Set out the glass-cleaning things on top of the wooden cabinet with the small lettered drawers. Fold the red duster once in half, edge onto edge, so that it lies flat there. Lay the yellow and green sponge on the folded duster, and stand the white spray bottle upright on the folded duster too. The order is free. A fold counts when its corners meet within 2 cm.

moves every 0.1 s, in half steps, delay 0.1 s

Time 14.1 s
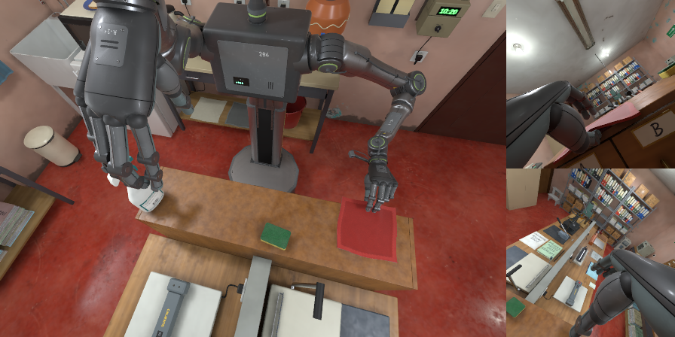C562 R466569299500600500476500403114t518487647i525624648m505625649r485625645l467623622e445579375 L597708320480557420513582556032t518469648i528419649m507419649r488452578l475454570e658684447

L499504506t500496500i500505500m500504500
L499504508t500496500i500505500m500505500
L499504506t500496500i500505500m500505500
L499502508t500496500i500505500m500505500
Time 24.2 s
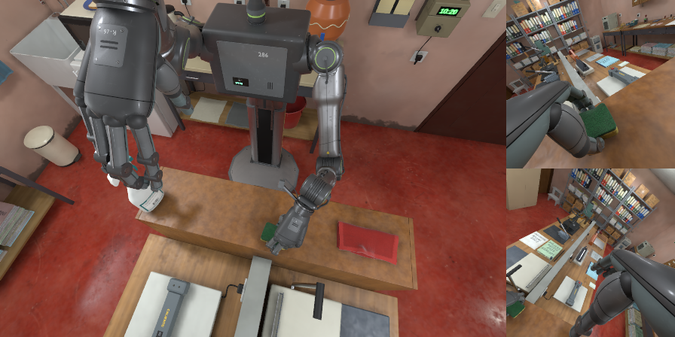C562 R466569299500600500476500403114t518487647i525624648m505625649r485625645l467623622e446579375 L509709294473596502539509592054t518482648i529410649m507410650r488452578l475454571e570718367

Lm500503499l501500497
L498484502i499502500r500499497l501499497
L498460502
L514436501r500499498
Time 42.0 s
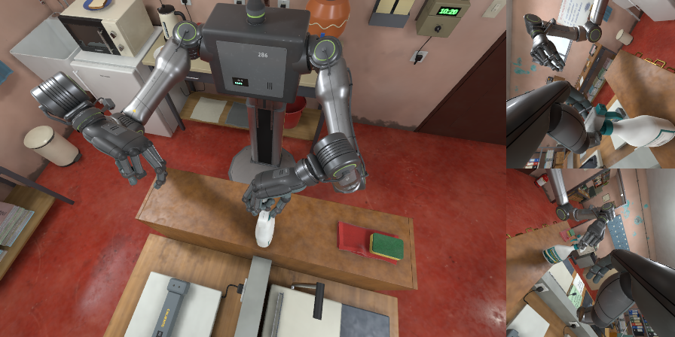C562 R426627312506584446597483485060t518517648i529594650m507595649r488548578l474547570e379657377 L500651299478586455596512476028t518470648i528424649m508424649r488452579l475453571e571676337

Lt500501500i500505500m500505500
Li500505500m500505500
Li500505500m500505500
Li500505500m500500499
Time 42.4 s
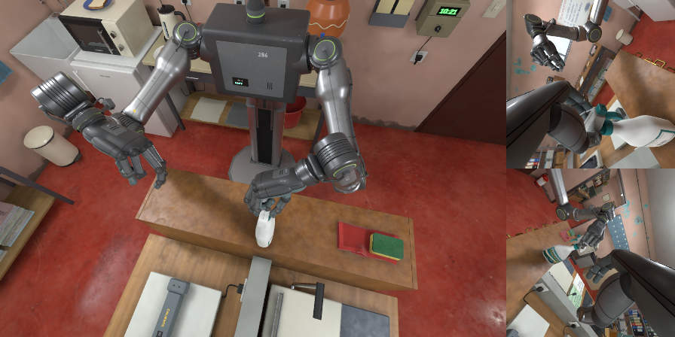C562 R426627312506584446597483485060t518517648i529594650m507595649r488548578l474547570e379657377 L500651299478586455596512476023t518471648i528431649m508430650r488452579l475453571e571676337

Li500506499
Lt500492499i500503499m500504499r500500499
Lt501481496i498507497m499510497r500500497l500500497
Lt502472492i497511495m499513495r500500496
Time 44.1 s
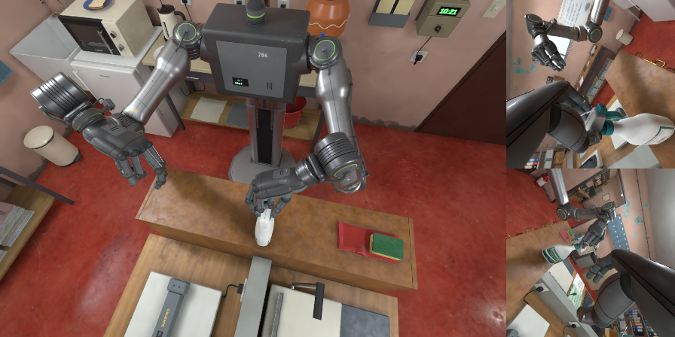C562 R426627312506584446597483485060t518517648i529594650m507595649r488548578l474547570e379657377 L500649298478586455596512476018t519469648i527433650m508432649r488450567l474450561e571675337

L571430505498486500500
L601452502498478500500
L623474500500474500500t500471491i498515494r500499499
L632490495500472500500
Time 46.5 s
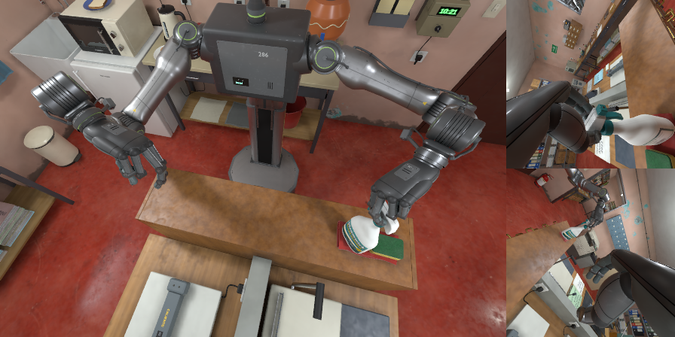C562 R427627312506584446597483485060t518517648i529594650m507595649r488548578l474547570e379657377 L577649293506586449594512531018t518469648i528433649m508432649r488448566l474450560e648648378

L500502502t500478494i498510496m499511494
L502502504t500492498i499503499m500504498
L505502506t500501500i500499500m500500501
L505502506m500499500
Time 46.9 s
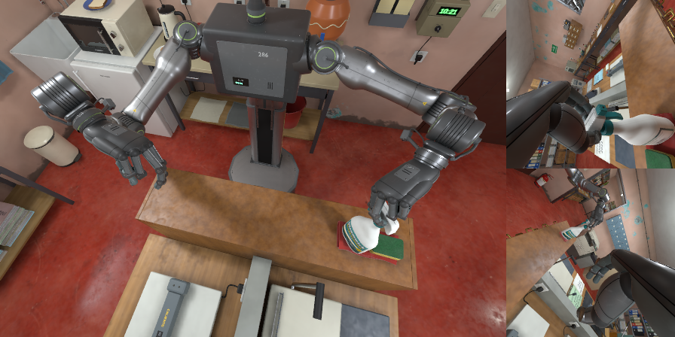C562 R427627312506584446597483485060t518517648i529594650m507595649r488548578l474547570e379657377 L577649293506586449594512531020t518470648i528433649m508432649r488448566l474450560e648648378

Li500499500
L501498506t501500500i500499500m500499500
L497480514t500502500i500497500m500497500
L496460524t500505500i500491500m500491500r500502503l501502502
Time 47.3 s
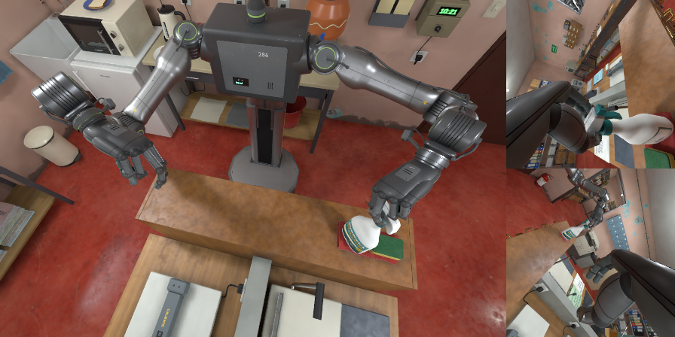C562 R427627312506584446597483485060t518517648i529594650m507595649r488548578l474547570e379657377 L578649293506586449594512531023t518471648i528431649m508430650r488448566l474450560e649647379

L493440529t500507500i500487500m500487500r500503504l500502503
L492428523t500507500i500486500m500487500r500502508l501502507
L488422499t500508500i500488500m500489500r500500505
L485420471t500509500i500489500m500490500r500500503
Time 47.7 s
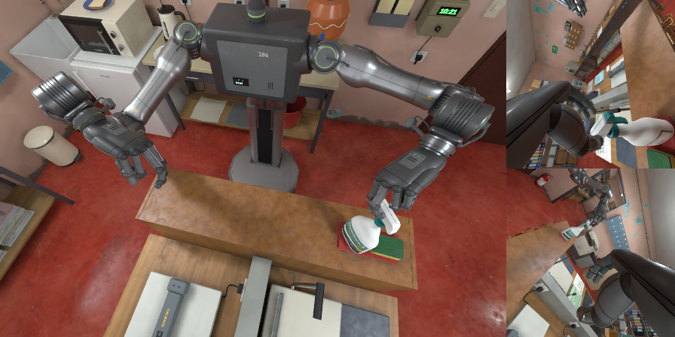C562 R427627312506584446597483485060t518517648i529594650m507595649r488548578l474547570e379657377 L577640296506586449594512531046t518479648i528415649m508415649r488451573l475453566e650642379

L482432460t500507500i500492500m500492500r500500502l500500502
L484446459t500503500r500500502l500500502
L490466477500500500500t501500500r500500502l500500502
L495480492t500498500r500500502l500500502
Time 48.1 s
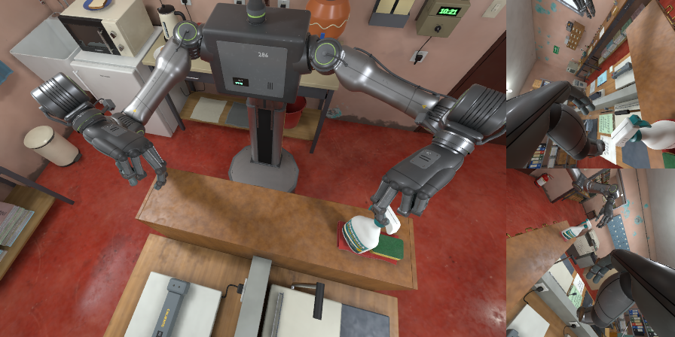C562 R426627311506584446597483485060t518517648i529594650m507595649r488548578l474547570e379657377 L575630290506586450594512531063t518486648i529406649m508406649r488451576l474453569e640642366

Lt500497500r500501502
Ll501501501
hold
hold
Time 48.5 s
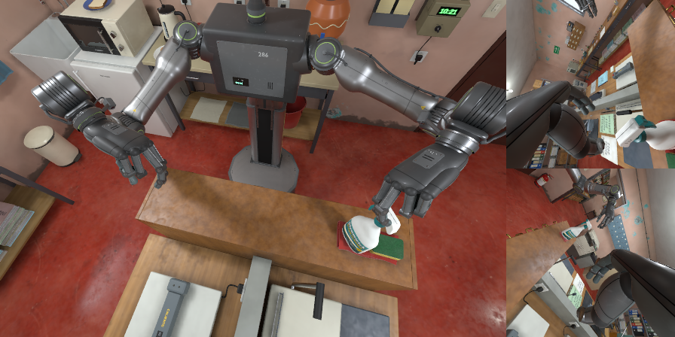C562 R427627312506584446597483485060t518517648i529594650m507595649r488548578l474547570e379657377 L575628289506586449594512531060t518484648i529406649m508406649r489452578l475454571e638642364

hold
hold
L496496504
hold
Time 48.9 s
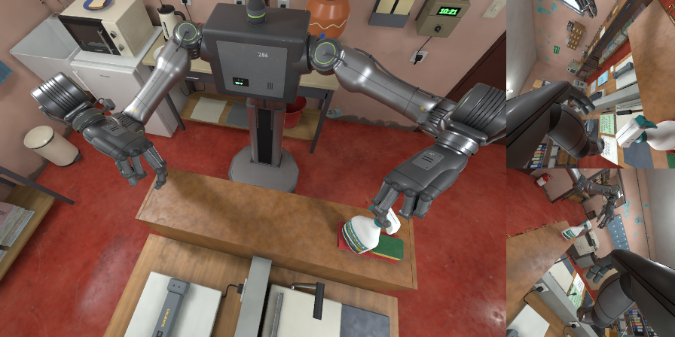C562 R426627312506584446597483485060t518517648i529594650m507595649r488548578l474547570e379657377 L575628289506586449594512531060t518484648i529406649m508406649r489452578l475454571e638642364

L496496504
hold
hold
hold
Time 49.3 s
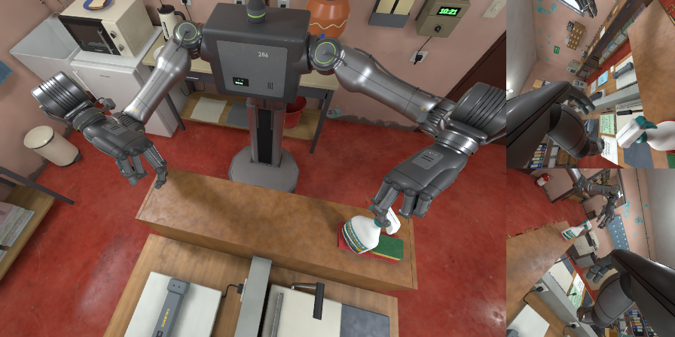C562 R427627312506584446597483485060t518517648i529594650m507595649r488548578l474547570e379657377 L574628289506586449594512531060t518484648i529406649m508406649r489452578l475454571e638642363

L498498504
hold
hold
hold
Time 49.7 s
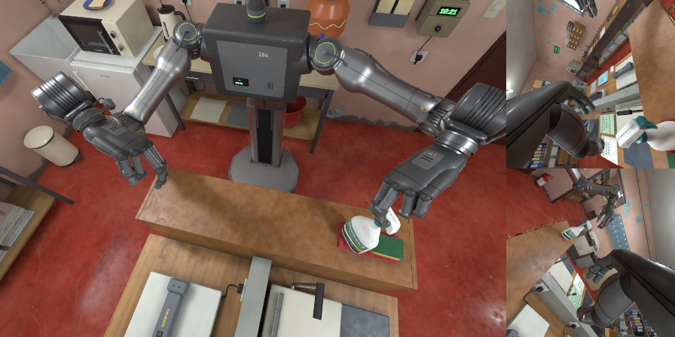C562 R427627312506584446597483485060t518517648i529594650m507595649r488548578l474547570e379657377 L574628289506586449594512531060t518484648i529406649m508406649r489452578l475454571e638642363

hold
hold
hold
hold
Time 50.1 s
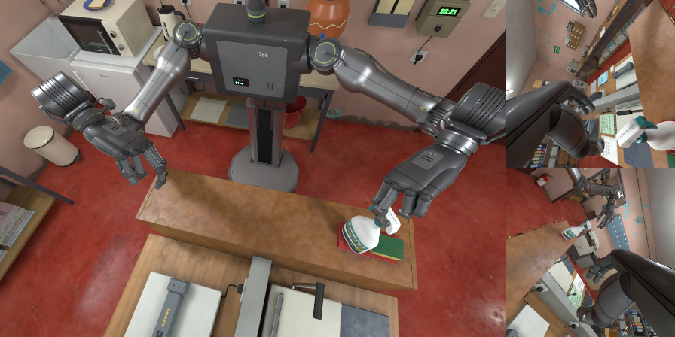C562 R427627312506584446597483485060t518517648i529594650m507595649r488548578l474547570e379657377 L574628289506586449594512531060t518484648i529406649m508406649r489452578l475454571e638642363

done
